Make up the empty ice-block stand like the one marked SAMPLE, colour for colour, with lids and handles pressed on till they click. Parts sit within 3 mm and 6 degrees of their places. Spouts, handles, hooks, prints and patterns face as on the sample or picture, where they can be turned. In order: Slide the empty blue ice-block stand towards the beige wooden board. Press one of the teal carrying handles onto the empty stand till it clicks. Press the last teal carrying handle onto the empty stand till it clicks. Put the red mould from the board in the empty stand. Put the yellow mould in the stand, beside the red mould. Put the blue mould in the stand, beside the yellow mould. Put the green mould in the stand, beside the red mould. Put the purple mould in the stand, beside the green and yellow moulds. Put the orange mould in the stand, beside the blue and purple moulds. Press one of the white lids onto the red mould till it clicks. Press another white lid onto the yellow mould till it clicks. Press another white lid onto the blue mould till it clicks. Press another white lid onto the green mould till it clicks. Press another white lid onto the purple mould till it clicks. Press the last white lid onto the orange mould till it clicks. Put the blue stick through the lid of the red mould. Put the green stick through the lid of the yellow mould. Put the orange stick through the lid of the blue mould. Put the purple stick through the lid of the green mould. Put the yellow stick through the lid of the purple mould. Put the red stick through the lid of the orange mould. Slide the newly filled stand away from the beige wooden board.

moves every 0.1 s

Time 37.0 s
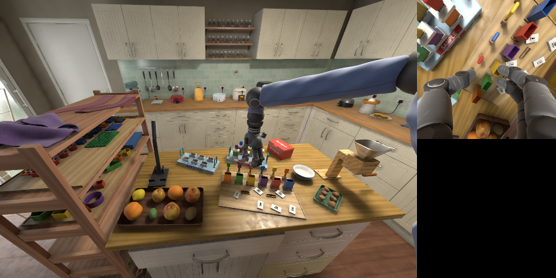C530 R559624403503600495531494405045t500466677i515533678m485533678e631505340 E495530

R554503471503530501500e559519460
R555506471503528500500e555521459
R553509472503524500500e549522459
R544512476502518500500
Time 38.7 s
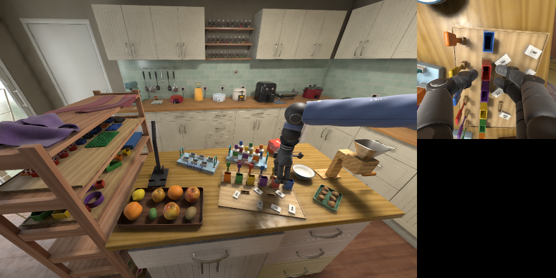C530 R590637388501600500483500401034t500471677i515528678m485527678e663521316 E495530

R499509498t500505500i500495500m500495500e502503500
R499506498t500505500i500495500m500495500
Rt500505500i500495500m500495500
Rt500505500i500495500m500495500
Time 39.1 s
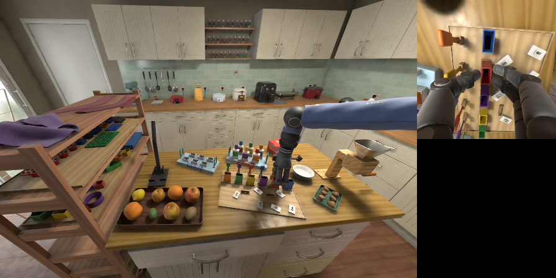C530 R590640388501600500483500401022t500477677i515522678m485521678e663521316 E495530

Rt500505500i500495500m500495500
Rt500501500i500495500m500498500
Rt500504499i500497499m500497499
Rt500509496i500494497m500494497
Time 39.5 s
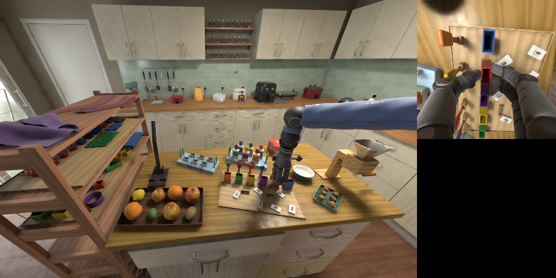C530 R590640388501600500483500401018t500478677i515519679m485519679e663521316 E495530

R499498499t500513494i500492496m500491496
R499492499t500512495
R499484499t500512496i500491497m500490497
R496471500t500511496
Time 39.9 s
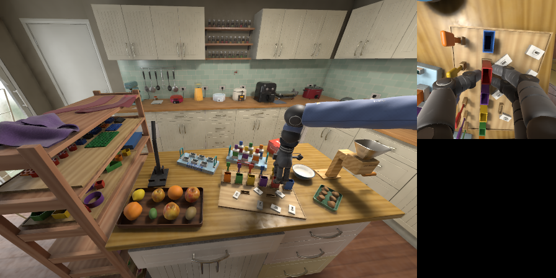C530 R590638388501600500483500401016t500480676i515519678m485519678e663520315 E495530

R492459503e496485498
R480453509e487477506
R467453516500501500500e475473517
R455464523500502500500e465475528
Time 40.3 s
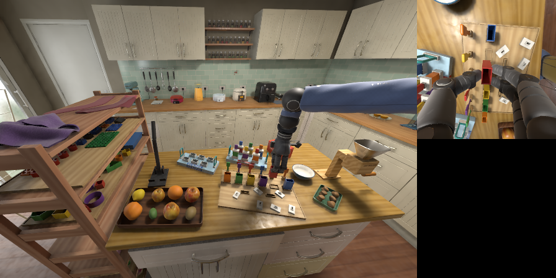C530 R582620392500600501483501401016t500480676i515519678m485519678e657511318 E495530

R449476528499502500500e459480535
R445487529499502500500e455486539
R444493529500503500500e454491539
R444497528500503500500e454495537
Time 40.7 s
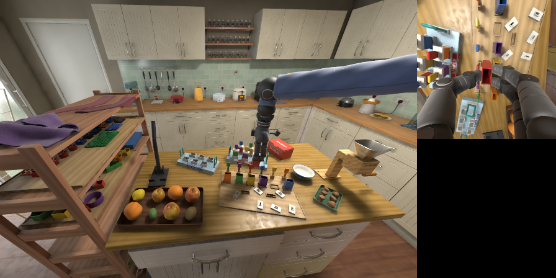C530 R561613404501600499479499402016t500480676i515519678m485519678e638503334 E495530

R444498529500503501500e452498536
R444499529500503501500e450500534
R443499529501504500500e449502532
R443499529501504500500e448504530
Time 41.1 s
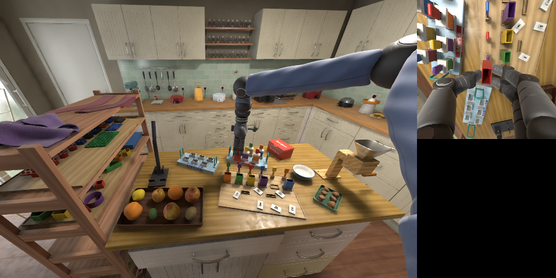C530 R537613416500600498475498403016t500480676i515519678m485519678e616502348 E495530

R443498529500503501500e446505528
R444498529500503501500e445507526
R444499529501504500500e443508524
R444499529501504500500e441509521
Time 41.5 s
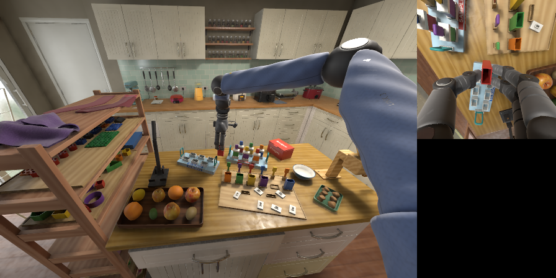C530 R513613429500600497470497405016t500480676i515519678m485519678e592503359 E495530

R444500529501503501500e438510519
R444502529501503501500
R444504529501503500500
R445509529501502500500
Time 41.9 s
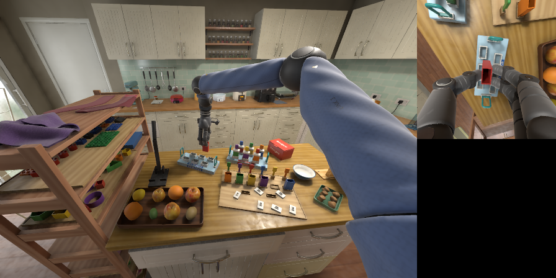C530 R490614442499600496465496406016t500480676i515519678m485519678e564508366 E495530

R447514528501502500500
R456521522e437520504
R468525516e451519502
R483521509e474518502
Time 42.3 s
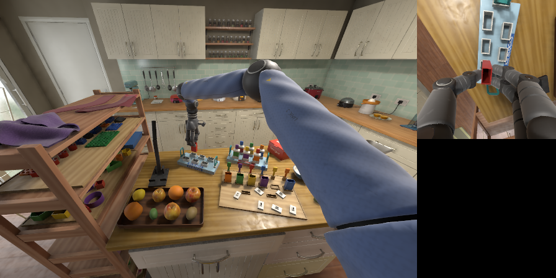C530 R471623452499600496463496407016t500480676i515519678m485519678e539516368 E495530

R494516503
R500508500
hold
hold
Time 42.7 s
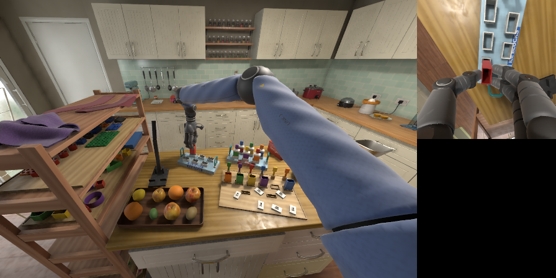C530 R469628453499600497463496407016t500480676i515519678m485519678e537519368 E495530

hold
hold
hold
R501499499
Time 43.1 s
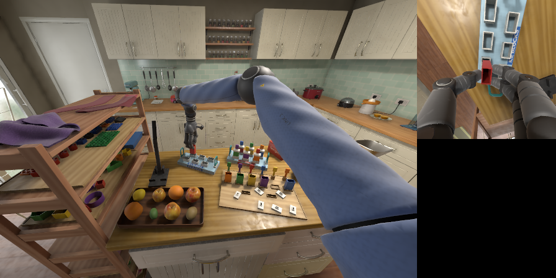C530 R470628453499600497463497407016t500480676i515519678m485519678e537519369 E495530

hold
R500498498500501500500
hold
hold
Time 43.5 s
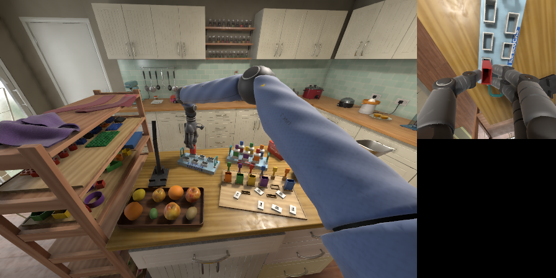C530 R470628453499600497463497407016t500480676i515519678m485519678e537519369 E495530

hold
R500501498
R500502498501501500500
R499504498
R499504499
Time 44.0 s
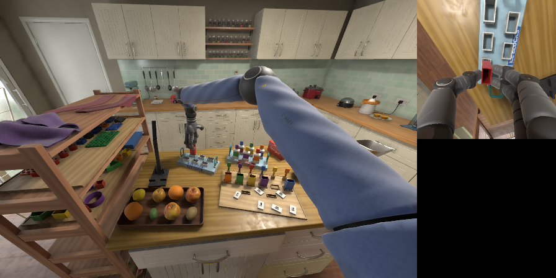C530 R470629453499600498462497408016t500480676i515519678m485519678e538519369 E495530

R499505499
R499504498
R499505498
R500505498
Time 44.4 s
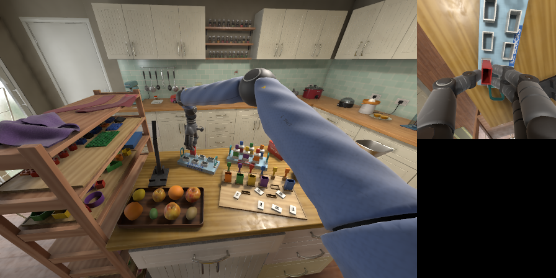C530 R470631453499600498462497408016t500480676i515519678m485519678e539521369 E495530

R500505499
R499504499
R499504498
R499504498
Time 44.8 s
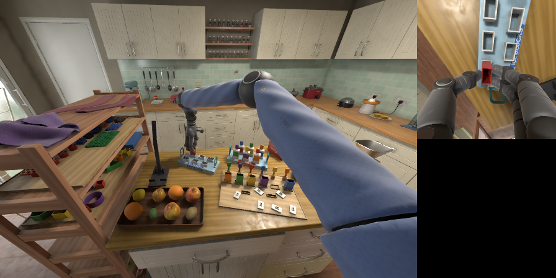C530 R470634453499600498462497408016t500480676i515519678m485519678e539522370 E495530

R499504498
R499504498
R499504499
R499498499
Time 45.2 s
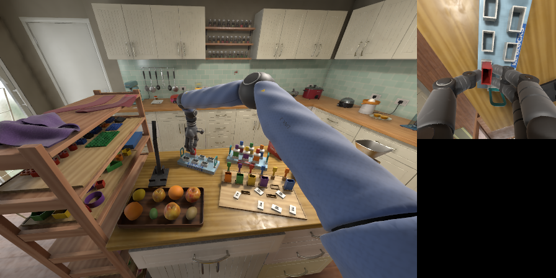C530 R470635453499600498462497408016t500481676i515519678m485519678e539523370 E495530

hold
hold
R500499498
hold
